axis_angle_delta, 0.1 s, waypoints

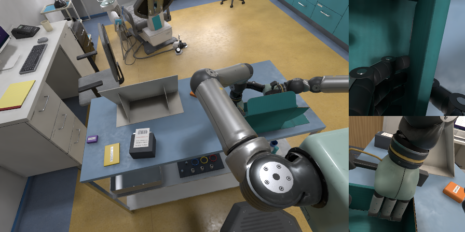R 568 44 150, 8 98 -19, 95 -1 31, 126, tips 0 -82 141, 23 80 143, 0 81 143, -23 80 143. L 540 119 26, -15 6 -99, -5 100 7, 3, tips 0 15 144, 23 -4 145, 0 -5 145, -23 -8 145. Base. Camera -44 410 893, 62 1 -78, -14 -98 -13

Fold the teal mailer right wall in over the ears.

right position: 0.3 -5.1 1.0; thumb: 0.0 0.0 0.0; middle: 0.0 -0.1 -0.1
left rotation: 0.92 0.11 -0.38 0.6; gripper: 0.0; thumb: 0.0 -0.3 -0.1; index: 0.0 0.2 -0.1; middle: 0.0 0.2 -0.1; ring: 0.0 0.0 0.0
base: 0.0 0.0 0.0
